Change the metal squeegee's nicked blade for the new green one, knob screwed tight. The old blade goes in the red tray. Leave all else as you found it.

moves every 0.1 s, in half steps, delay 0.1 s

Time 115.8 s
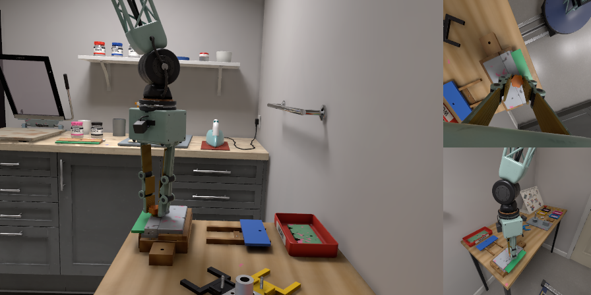C508 R462568466500600500416500555034e409380440

R500500498500582500500
R500500498500582500500
R500500498498580500500
R500500500498580500500
R500500500500580500500
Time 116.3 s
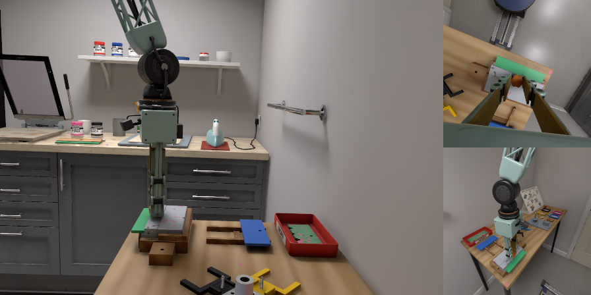C508 R462568466500600500479500598034e409380440

R500500500500580500500
R500500498500580500500
R500500500500580500500
R500500500500582500500
R500500500500582500500
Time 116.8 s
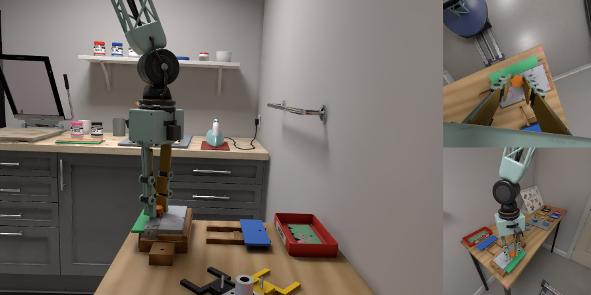C508 R462568466500600500554500584034e409380440

R500500498500580500500
R500500500500580500500
R500500500500580500500
R500500500502580500500
R500500500502580500500
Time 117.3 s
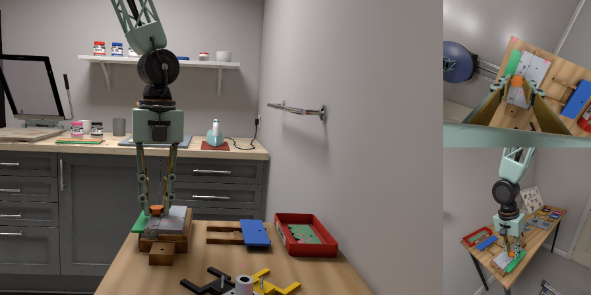C508 R461568466500600500597500522034e409380441

R500500500500582500500
R500500500500582500500
R502500500500580500500
R502500498500578500500
R500500500500570500500
